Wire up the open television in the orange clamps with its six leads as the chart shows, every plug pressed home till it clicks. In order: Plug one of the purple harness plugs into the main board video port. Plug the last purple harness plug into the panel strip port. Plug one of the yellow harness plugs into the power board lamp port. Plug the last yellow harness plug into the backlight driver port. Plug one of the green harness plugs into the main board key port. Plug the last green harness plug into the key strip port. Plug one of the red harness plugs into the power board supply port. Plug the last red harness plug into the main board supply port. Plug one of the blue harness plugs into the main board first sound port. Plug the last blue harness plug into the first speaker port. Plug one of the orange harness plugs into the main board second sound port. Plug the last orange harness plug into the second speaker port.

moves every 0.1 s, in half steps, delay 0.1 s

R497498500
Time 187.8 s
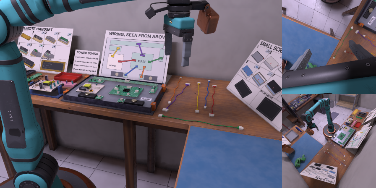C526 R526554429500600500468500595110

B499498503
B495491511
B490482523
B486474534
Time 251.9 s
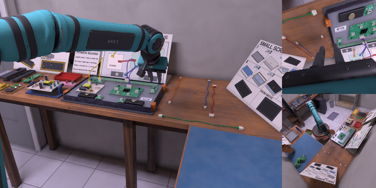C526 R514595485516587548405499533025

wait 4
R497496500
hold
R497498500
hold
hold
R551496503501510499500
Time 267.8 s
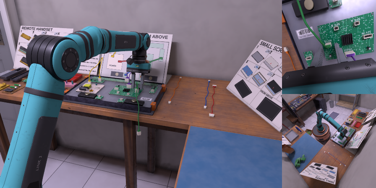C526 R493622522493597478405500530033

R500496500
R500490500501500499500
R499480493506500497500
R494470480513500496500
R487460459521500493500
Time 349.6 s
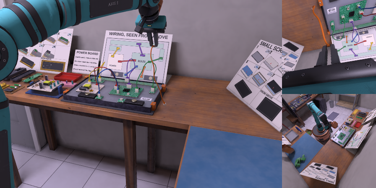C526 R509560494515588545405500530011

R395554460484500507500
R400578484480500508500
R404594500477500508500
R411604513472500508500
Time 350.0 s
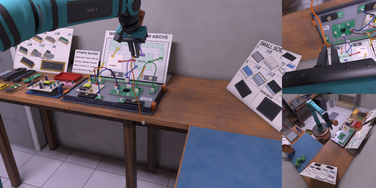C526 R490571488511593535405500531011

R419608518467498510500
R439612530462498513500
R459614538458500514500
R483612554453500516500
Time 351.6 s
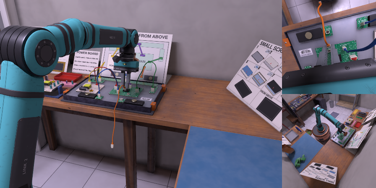C526 R479615508493597478405500530011

R503498497
hold
R500498497
hold
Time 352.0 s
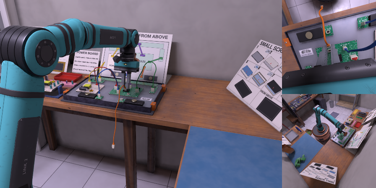C526 R479615508493597478405499530011

hold
hold
hold
hold
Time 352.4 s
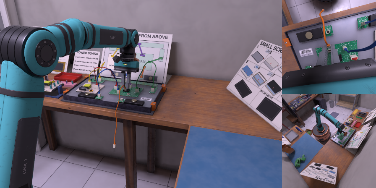C526 R479615508493597478405500530011

R507508513500500500506
R514520525
R518528530
R514524523
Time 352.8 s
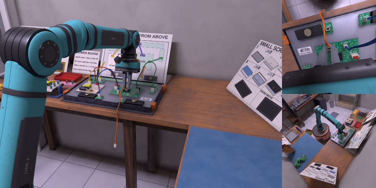C526 R481617511493597478405499530011

R507516510
R501510501
R499506499
R499502496
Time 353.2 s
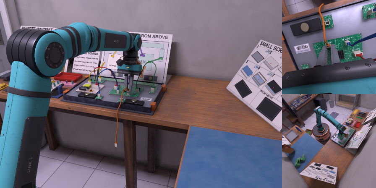C526 R482621513493597478405500530011

R499502496
hold
R500502500501500499506
R501502504
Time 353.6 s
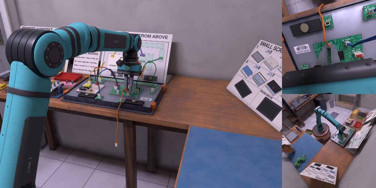C526 R482621513493597479405500530011

R503502511
R503504514500500500500
R503506511
R501508504
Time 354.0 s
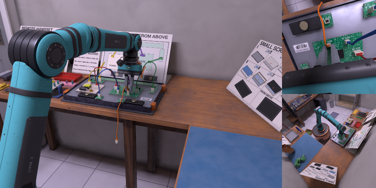C526 R482621515493597478405500530012

hold
R500506500
hold
hold
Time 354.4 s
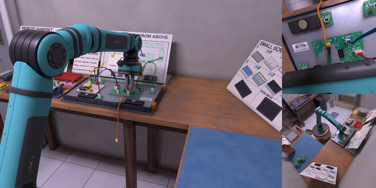C526 R482622515493597478405500530011

hold
hold
hold
R499506499501500499490
R499512499
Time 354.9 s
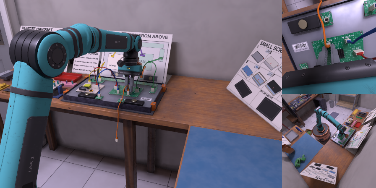C526 R482622515493597478405500530011

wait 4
R499502499
R499496499
R499494499
hold
hold
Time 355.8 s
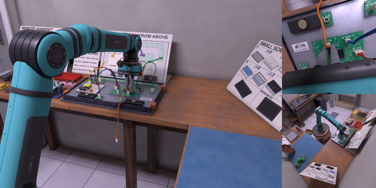C526 R482622515493597478405500530011

R499494499500500500517
hold
hold
hold
hold
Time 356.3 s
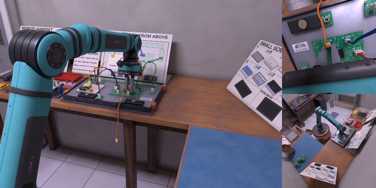C526 R482622515493597478405500530028

hold
R500496500
R500490500503500500500
R499478493507500499500
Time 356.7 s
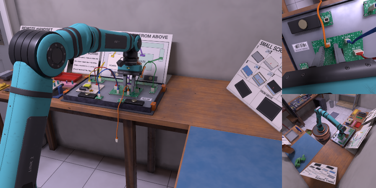C526 R482622515493597478405500530028

R494466480516500496500
R487454459527500490500
R479446436538500487500
R473448414545500486500
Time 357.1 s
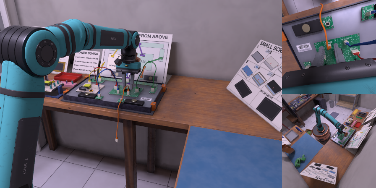C526 R481616511497599489405500530028

R469458398548500486500
R465476388545500486500
R463494381542500486500
R462514383537500489500
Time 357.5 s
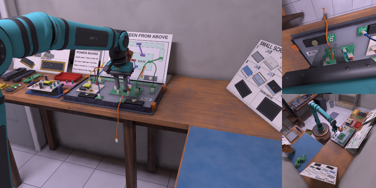C526 R474610490507597521405500530028

R468538397530500490500
R475560415524500493500
R480582441517500494500
R487594459513500496500
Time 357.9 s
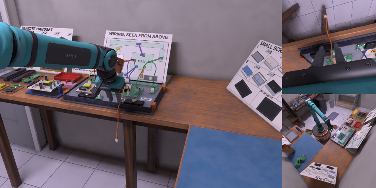C526 R469620474512592537405500530028

R490592473508500497500
R494580480
R496558484504500499500
R497538489
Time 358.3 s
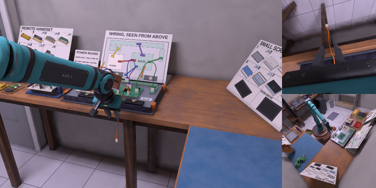C526 R468635470513590541405500530028

hold
hold
hold
R499514499513510496500
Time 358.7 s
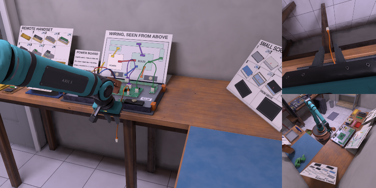C526 R468637469513590542405500530028

R499534499525518492500
R497554497538524484500
R499564499544522479500
R499572501544518479500
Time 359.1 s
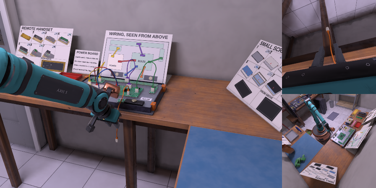C526 R468644469524581553409500541028

R500576508535508484500
R504572516524500490500
R506558520513492493500
R507544521506486497500
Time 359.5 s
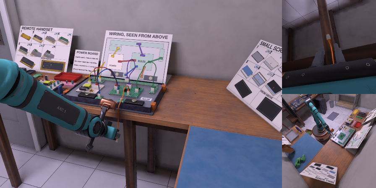C526 R469659472534565568410500544028

R506528520501482499500
R504518518500480500500
R503508511500484500500
hold
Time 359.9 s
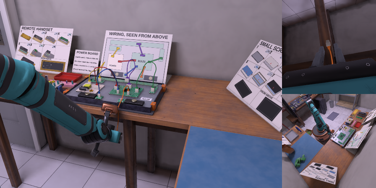C526 R470663476526565572406501534028

R500500500
hold
hold
R499498499500500500472
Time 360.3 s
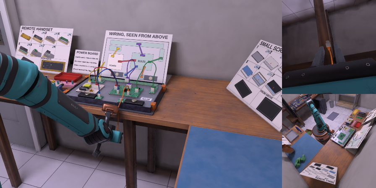C526 R470663476525565572405500533028

hold
hold
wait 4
R500492500500504500500
R501484499500510500500
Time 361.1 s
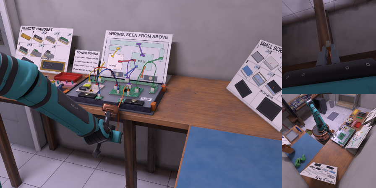C526 R470663476525565572405500533011

R500478497499516501500
R500476497499518501500
R499476496497518500500
R497452494496512501500
